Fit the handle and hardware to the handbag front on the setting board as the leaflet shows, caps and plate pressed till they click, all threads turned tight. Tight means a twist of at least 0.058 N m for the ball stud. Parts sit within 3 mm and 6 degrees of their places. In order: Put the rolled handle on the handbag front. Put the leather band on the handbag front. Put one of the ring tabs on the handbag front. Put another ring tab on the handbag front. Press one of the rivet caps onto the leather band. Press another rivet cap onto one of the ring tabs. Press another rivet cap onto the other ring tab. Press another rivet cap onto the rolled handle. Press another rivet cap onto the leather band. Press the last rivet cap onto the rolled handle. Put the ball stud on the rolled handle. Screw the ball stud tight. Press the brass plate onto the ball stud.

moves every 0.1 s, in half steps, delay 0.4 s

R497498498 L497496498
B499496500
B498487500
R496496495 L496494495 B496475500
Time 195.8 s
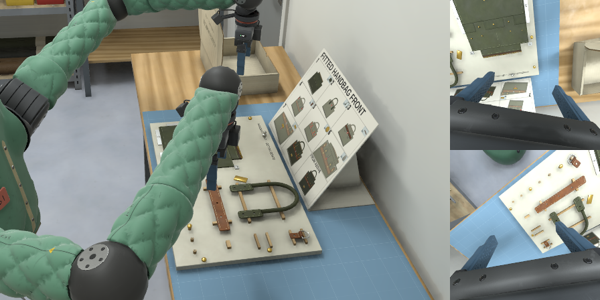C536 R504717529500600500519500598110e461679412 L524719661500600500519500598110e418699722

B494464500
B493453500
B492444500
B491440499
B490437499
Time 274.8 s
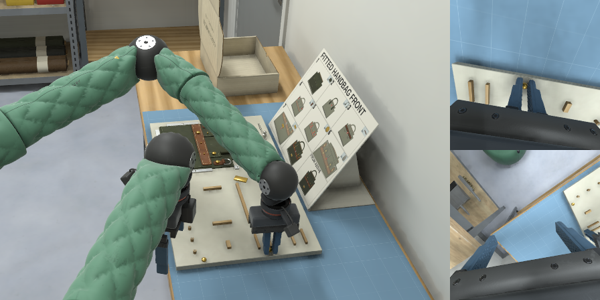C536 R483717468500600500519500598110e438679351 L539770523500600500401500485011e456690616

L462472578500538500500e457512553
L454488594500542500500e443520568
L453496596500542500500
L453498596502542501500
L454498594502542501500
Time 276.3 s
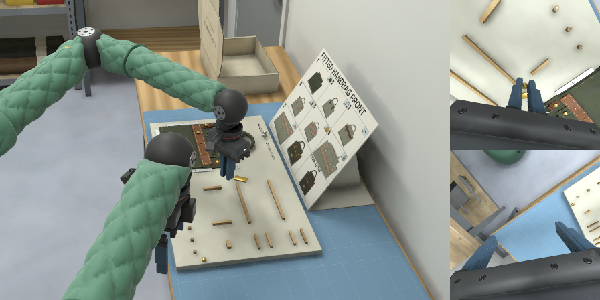C536 R483717468500600500519500598110e438679350 L509761589501600499439501579011e406709659

L460504579502538501500
L469506561500532500500
L480510542501524498500
L484510528503516499500
L491504513502508501500
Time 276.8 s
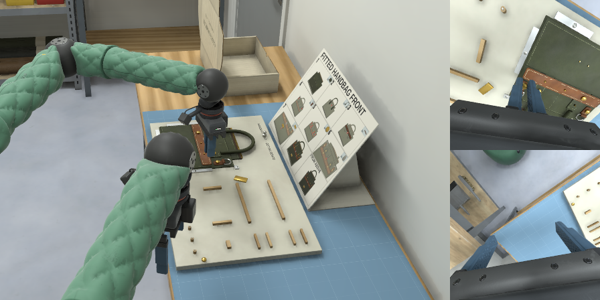C536 R483717468500600500519500598110e438679350 L499762612500600499469501595011e385722667

hold
hold
hold
L498508499
L499516497
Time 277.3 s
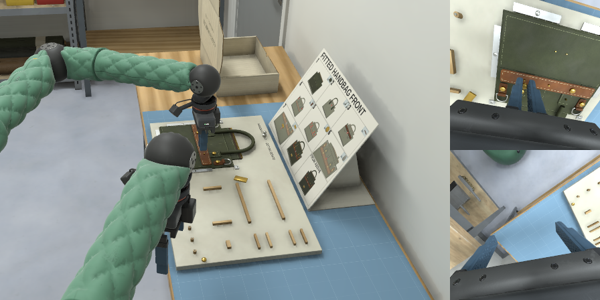C536 R483717468500600500519500598110e438679350 L496764619500600500481500598011e380725668

L499516497
L498510499
L497506498
L497502498
L497504498
L498504499
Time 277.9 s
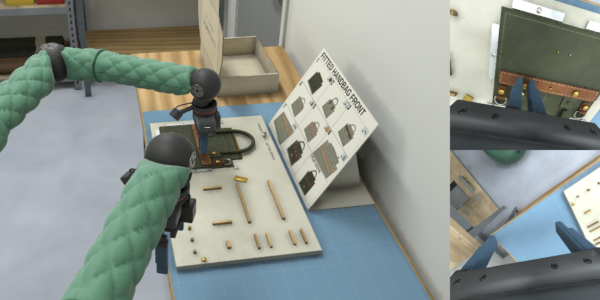C536 R483717468500600500519500598110e438679350 L496768619500600500481500598011e380725668

L498504499
L498508499
L498512499
L498514499
hold
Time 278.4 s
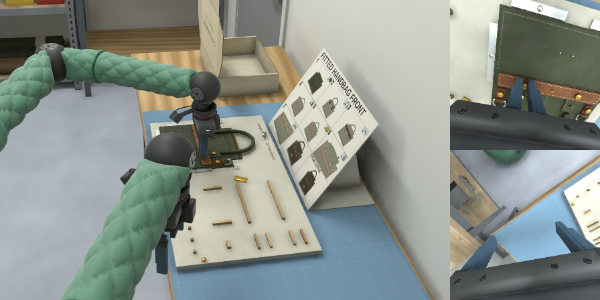C536 R482717467500600500519500598110e438679350 L496769619500600500481500598011e380725668

L498512499
L498506499
L498498499
hold
hold
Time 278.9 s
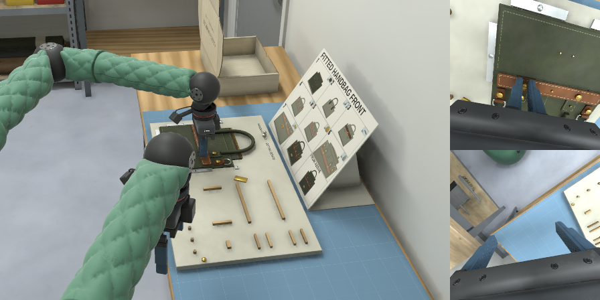C536 R482717468500600500519500598110e439679351 L496770619500600500481500598011e380725668

L498496499
hold
L499496497500500500516
hold
hold
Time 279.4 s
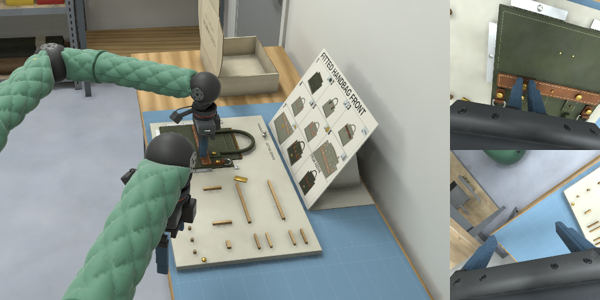C536 R483717468500600500519500598110e438679350 L496770619500600500481500598011e380726668

L497496498
L497494498
L498482499
L498470496
L497458486
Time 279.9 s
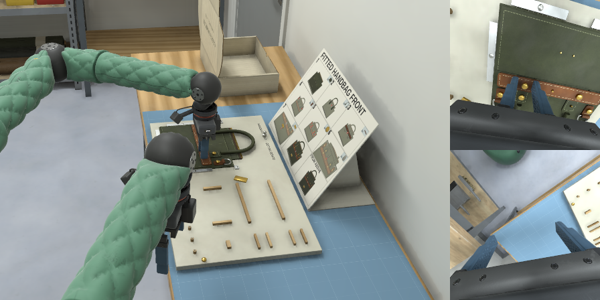C536 R483717468500600500519500598110e438679350 L496770618500600500481500598027e380725668

L498452470
L500466438
L501482407
L501494397
L503496394e559460479
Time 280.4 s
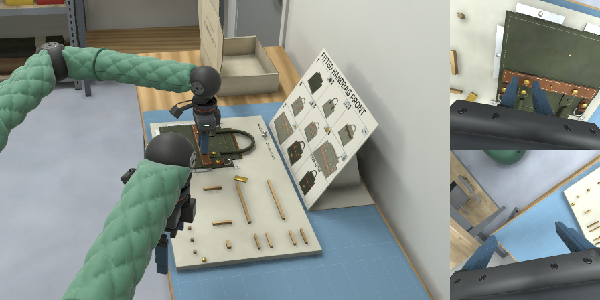C536 R483717468500600500519500598110e438679350 L496762616500600499481501598027e382724668

L501498393
L502496396
L500498395
L502496396e574456465
L501498393e577452460
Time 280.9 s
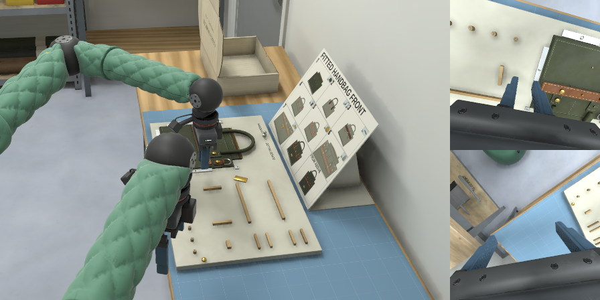C536 R483717468500600500519500598110e438679350 L497760589500600500481500598027e395715664

L501496393e576456457
L500498395e576460454
L502498396e576460450
L502496396
L501498393501500498500
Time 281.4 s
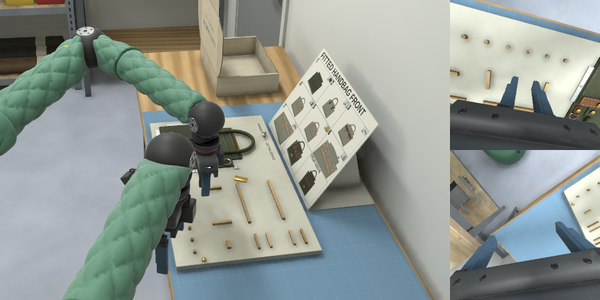C536 R483717467500600500519500598110e438679350 L498761557500600500481500598027e414703654

L501500393e580466433
L501500397e575466430
L502506415
L500514435
L498518456
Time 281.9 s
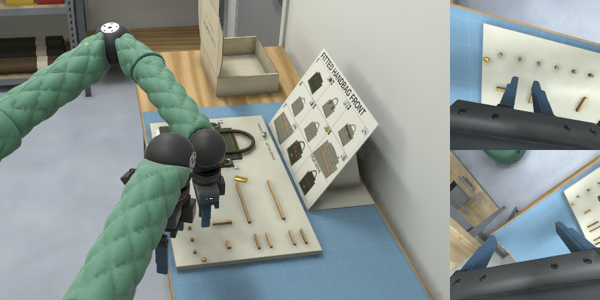C536 R483717468500600500519500598110e438679351 L498761531500600501481499598027e434693639

L498518470
hold
L499500494
hold
hold
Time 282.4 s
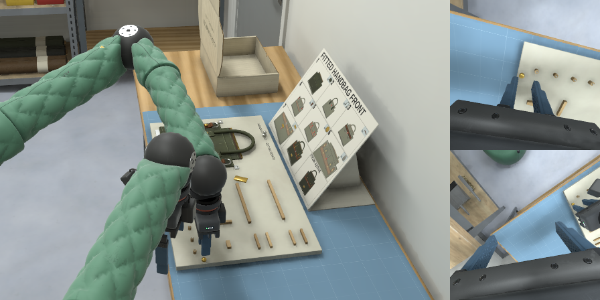C536 R483717468500600500519500598110e439679351 L499766515500600501481499598027e445690628

L497506501
L497514501
L497518501
L498518499499498502500
L497514498
L497508498e508504496
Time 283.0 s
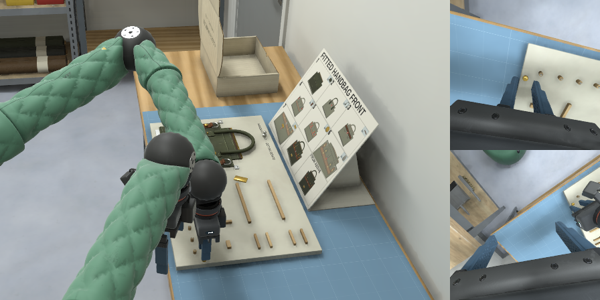C536 R483717467500600500519500598110e438679351 L499768515500600500481500598027e446691627

L497502498e508498491
hold
hold
hold
L498498499500500500473
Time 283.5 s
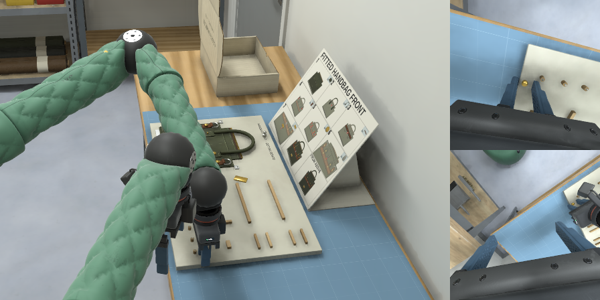C536 R483717468500600500519500598110e438679351 L499772515499600500480500598027e446692627

hold
hold
L498496499
L498488499
L498476499
L497462501
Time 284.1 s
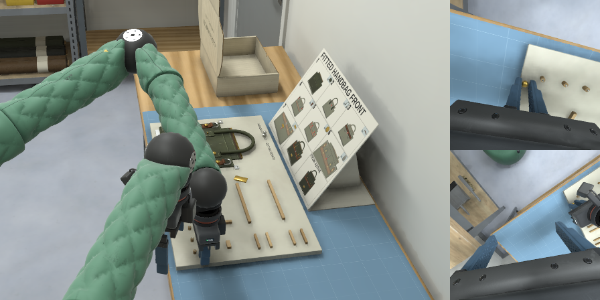C536 R483717468500600500519500598110e439679351 L499772515499600500480500598011e446692627

L497450508
L497450529
L497462565e459504540
L496478589e446516553
L496490600e439528560
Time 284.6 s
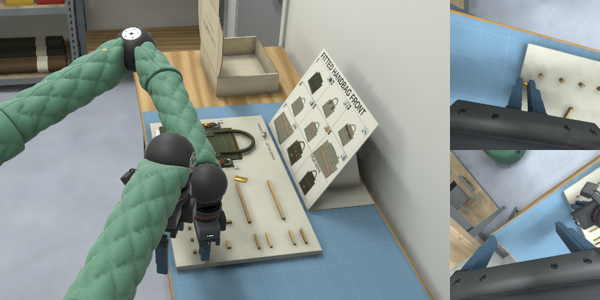C536 R483717468500600500519500598110e438679351 L499767515500600500480500598011e445690628

L497498599
L499498600
L498498597
L497496599e441532542
L497496602e440532539
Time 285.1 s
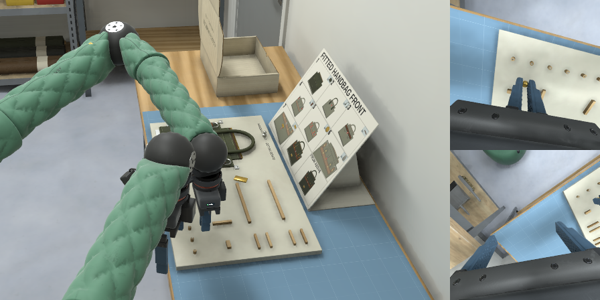C536 R483717468500600500519500598110e438679351 L499760539500600499480501598011e428696644

L497498602e442536536
L497500599e446534531
L497498599e449532526
L497496599e450536524
L497496599e452534521
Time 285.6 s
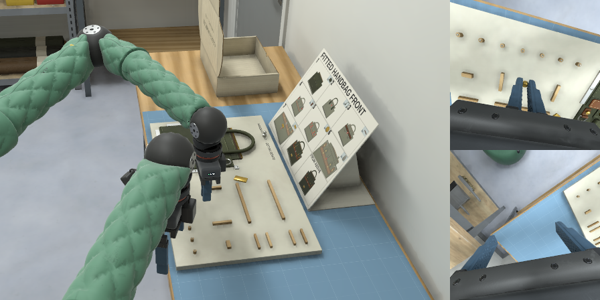C536 R483717468500600500519500598110e438679350 L499760567500600499481501598011e410706657

L497498602e455530518
L498498597e461526515
L497498599
L497498599
L497496599
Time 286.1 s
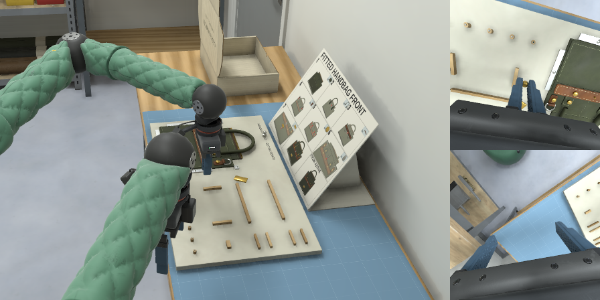C536 R483717468500600500519500598110e438679350 L499761592500600499480501598011e394716664

L497496599501500498500
L497496602
L497498599
L497502592e487514501
L497508570e494512498
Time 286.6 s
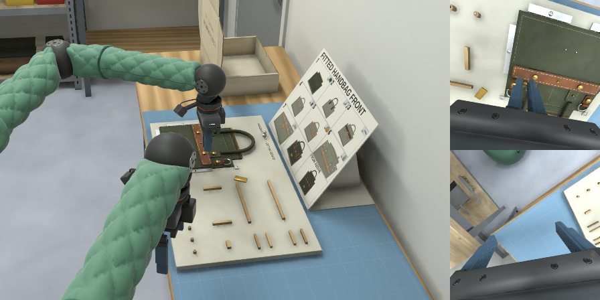C536 R483717468500600500519500598110e438679350 L499761619500600499481501598011e382724668

L497512551e501508498
L500512533
L497510519
L498502506
hold
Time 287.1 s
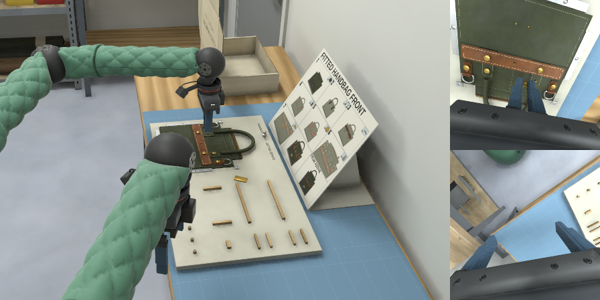C536 R483717468500600500519500598110e438679350 L499763643500600499481501598011e376728669

hold
L497496498
L497502498
L497510498
L498514496
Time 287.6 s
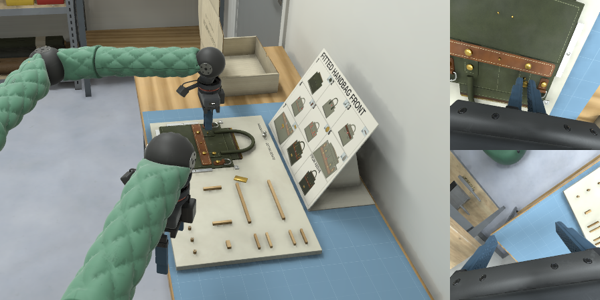C536 R483717468500600500519500598110e438679350 L499765647500600500481500598011e375729669

L498512496
L497506498
L497504498
L498504499
L498504499
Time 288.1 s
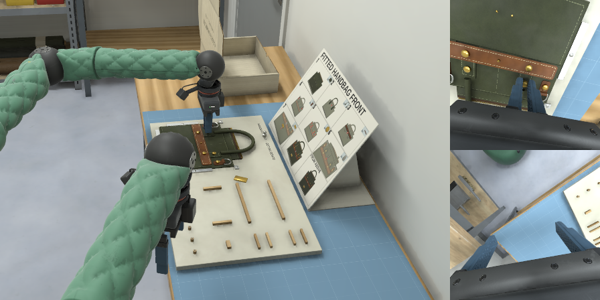C536 R483717468500600500519500598110e438679350 L499769647500600500481500598011e375729669

L497504498
L497504498
L497508498
L497512498
L497512498
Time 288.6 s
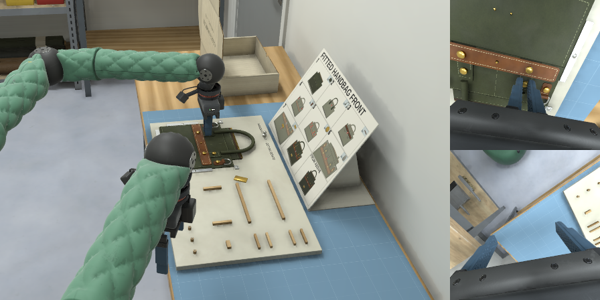C536 R483717468500600500519500598110e438679350 L499770647500600500481500598011e374729669

hold
L497508498
L497500498
L497496498
hold
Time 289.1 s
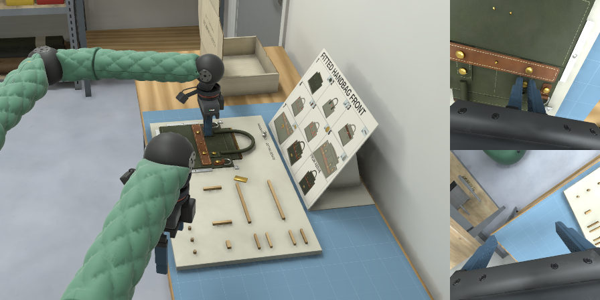C536 R482717467500600500519500598110e439679350 L499770647501600500480500598011e375729669

hold
L497496498500500500518
hold
hold
hold
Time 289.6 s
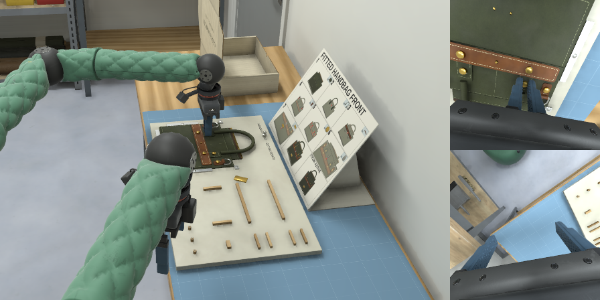C536 R483717468500600500519500598110e438679350 L499770647500600500481500598011e375729669

L498494499
L498486499
L499476497500496500500
L499466497500476500500
L506458499500452500500
L527462499500438500500
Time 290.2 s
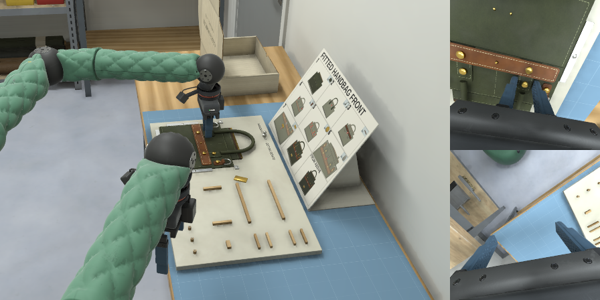C536 R483717468500600500519500598110e438679350 L499770647500600500481500598029e375729669

L550468500500436500500
L565482500502434501500
L567494501503434499500
L567496501501436498500
L567496501499436497500e570454474
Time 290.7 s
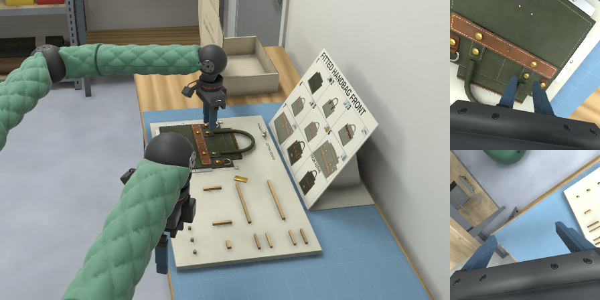C536 R482717467500600500519500598110e438679350 L503762647500600499446501584029e381724668

L567496501501434498500e571454473
L570494503501432498500
L569502500500434500500
L568506499500436500500
L555512500501442498500
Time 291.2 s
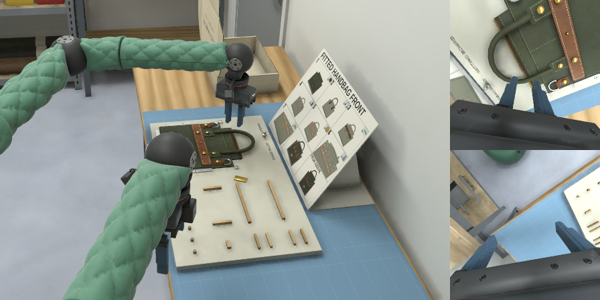C536 R483717468500600500519500598110e438679350 L524761647500600500405500532029e398714663

L538514501501450498500
L523514501501462498500
L516510498501476498500
hold
L499498497500496500500
